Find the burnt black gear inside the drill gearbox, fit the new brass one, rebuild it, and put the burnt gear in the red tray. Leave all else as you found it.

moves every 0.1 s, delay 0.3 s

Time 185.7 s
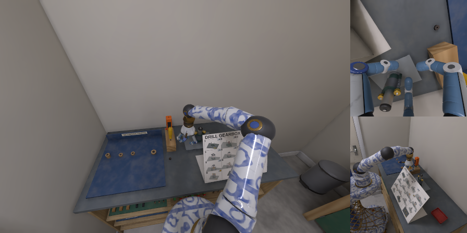C536 R517650386501600500430500571036t500471633i522512633m479512632e566565326

R478508490500481500500t500503499i497498498m503498498
R479512490500481500500t500501500i499500500m501500500
R480516491500481500500t500501499i498499499m501499499
R481520492500481501500t500503499i496498498m503498499
R483522492500481500500t500502501i501500501m499500501
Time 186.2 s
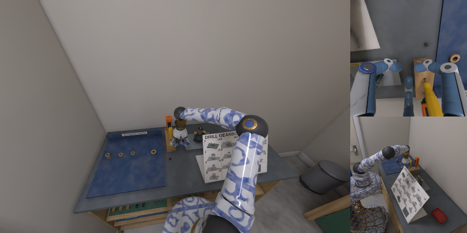C536 R505652380501600500410501543027t500477632i518510632m482510632e563566329

R484523492500481500500t500501501i502501501
R484524492500481500500
R484528492500482500500
R486532493500485500500
R491529496500491501500
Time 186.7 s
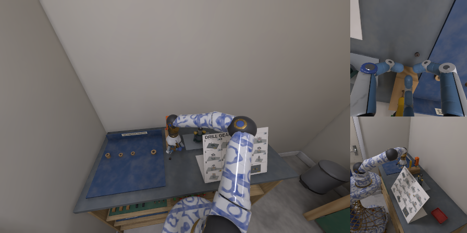C536 R495662376501600500400501509023t500480633i516509632m483509632e559573335

R496522498500496501500
R500512499
R500504500
hold
hold
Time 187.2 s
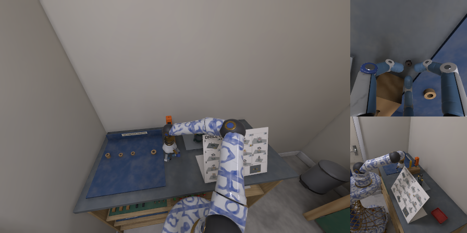C536 R489676373500600499401500487025t500480633i518510633m482510633e556581341

R499505501
R498511501
R498513501
R499511501
R500509500
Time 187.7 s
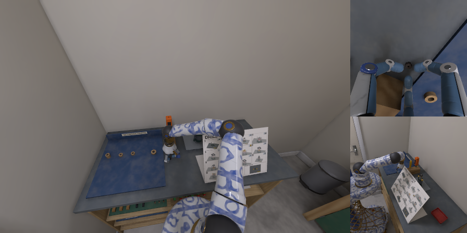C536 R489679373500600500401500487025t500480633i518510633m482510633e556582341

R500507500
R500504500
hold
hold
Rt500503500i498499500m503499500
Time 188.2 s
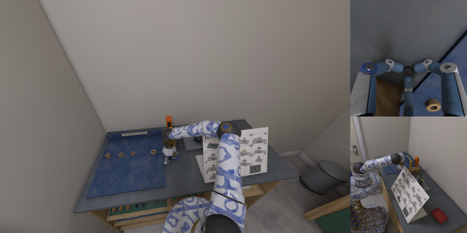C536 R489684374500600500401500487025t500480633i518510633m482510633e555585343

Rt500505500i496497500m504498500
Rt500505500m505498500
Rt500504500i496497500m504497500
Rt500504500i495498500m504497500
Rt500504500i496498500m504498500
Rt500500499i498499498m502499498
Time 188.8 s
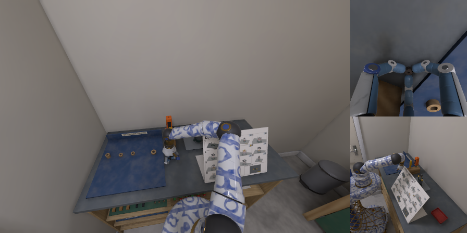C536 R489684374500600500401500487016t500484633i514508633m486508633e555585343

Rt500502497i496497496m505498496
hold
Ri496498497m504498497
R500498500t500502499m503498498
R500489500
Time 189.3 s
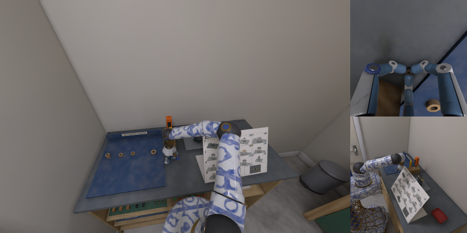C536 R489684374500600500401500487012t500486632i512506632m489507632e555585343

R501478500
R504464501
R508453503500501500500
R516450507500502500500
R525453512500503500500
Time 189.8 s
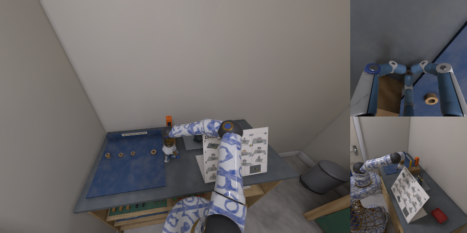C536 R489678374500600500401500487011t500486632i512506632m489507632e555583342

R533457516500505500500
R537460517499506500500
R538461518499506499500
R539462519500505499500
R539463519500506499500
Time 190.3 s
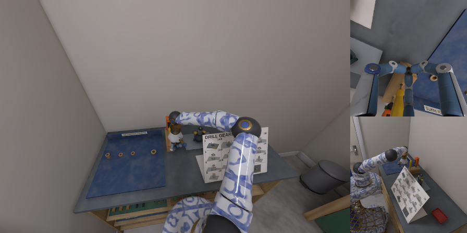C536 R500654379500600501400500493011t500486632i512506632m489507632e563572333

R540464519500506500500
R542469520500506500500
R545474522500506499500
R547481522500506499500
R545487521500505499500
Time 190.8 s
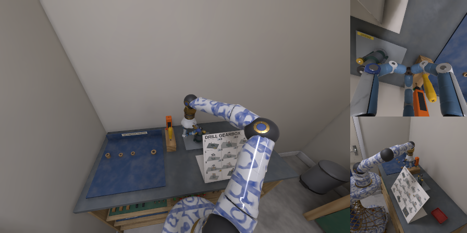C536 R521635389499600500400499503011t500486632i512506632m489507632e570566325

R536494517500504499500
R525498513500503499500
R512499507
hold
hold
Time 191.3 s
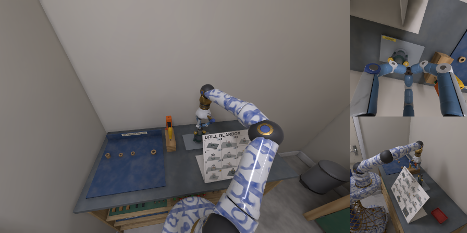C536 R542627399500600500401500512011t500486632i512506632m489507632e573568323

Ri497499498m502497498
hold
B500496500
B500490500
B500483500
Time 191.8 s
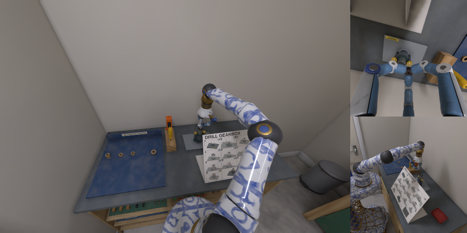C536 R544627400500600500401500513011t500486632i512506632m488506632e573569324

B500476500
B500469500
B500462500
B499457500
B499452500
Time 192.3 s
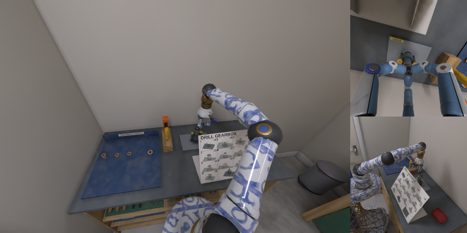C536 R544627400501600500401501513012t500486632i512507632m488506632e572569324

B499448500
R501500500 B500445500
B500443499
B500442499
B499441500
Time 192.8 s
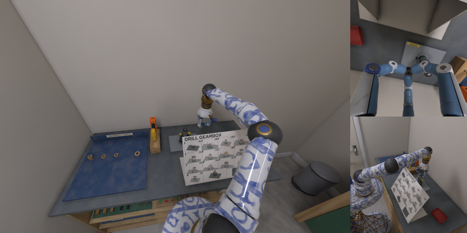C536 R544627400501600500401500513012t500486632i512507632m488506632e571569324

B499442500
B499444500
Ri498498499m504499498 B500447500
B500451500
B500456500
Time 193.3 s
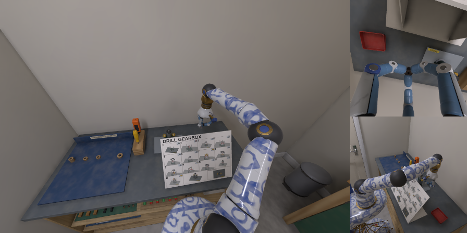C536 R544627400500600500401500513012t500486632i512507632m488506632e570569324

B500461500
B500467500
R499500500 B499473500
B499480500
B500488500
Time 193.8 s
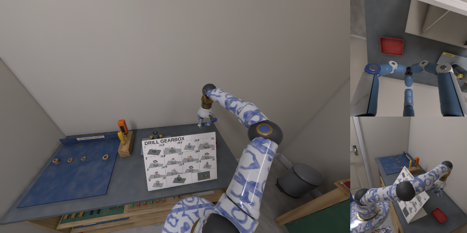C536 R544627400500600500401500513012t500486632i513506632m489507632e572569324

hold
Ri496499498m502497498
hold
hold
hold
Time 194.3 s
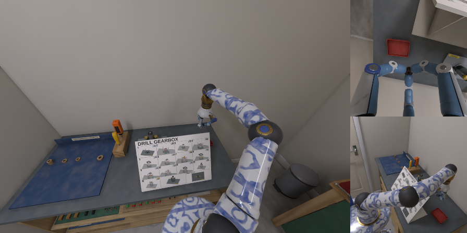C536 R544627400500600500401500513012t500486632i513506632m489507632e574569324

hold
R505504503502501501500
R511510506505503502500
R518521511508506504500
R523533514511507505500
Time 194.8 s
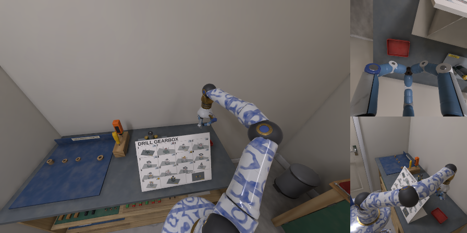C536 R544627400500600500401500513012t500486632i512506632m488506632e574569324

R523543514511506504500
R519548511509505503500
R511552507506503502500
R504554503
R501552500
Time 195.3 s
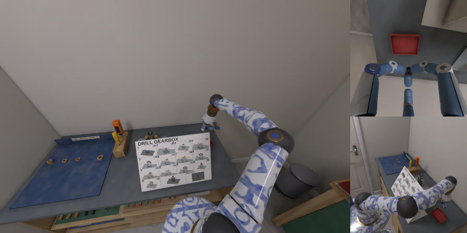C536 R554643406495599516403492522011t500486632i512507632m488506632e583574320

R500549500
R500539500
R499526500
R499513499
hold
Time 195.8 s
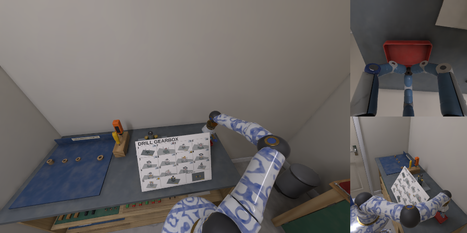C536 R556669408494598519403490523012t500486632i512507632m488506632e588585322

hold
hold
Ri497497497m503499498
hold
R500502500
R501504501
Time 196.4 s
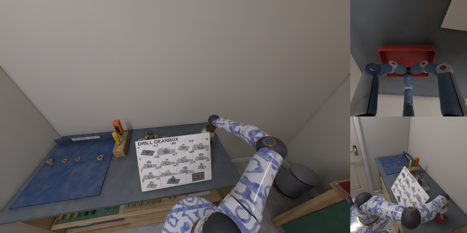C536 R556674407494598519403490523011t500486632i512507632m488506632e588589323

R501505501t500502498i497499498
R500505501
R500505501
R500505500
R500505500
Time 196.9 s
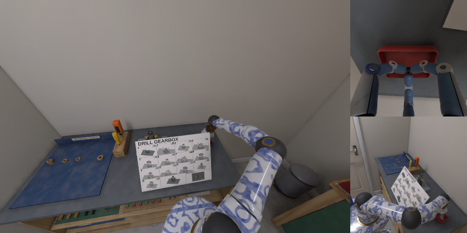C536 R556676408494598519403490523011t500486632i513506631m489507632e588589324

R500506500
R500506500
R500505500
R500505500
R500505500
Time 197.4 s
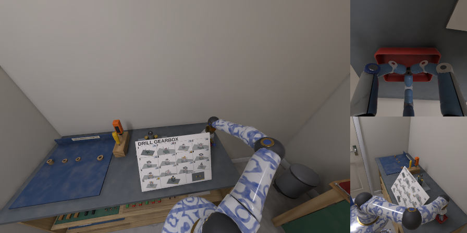C536 R556679408494598519403490523011t500486631i513506631m489507632e588591325

R500505500
R500505500
hold
R500501500
hold
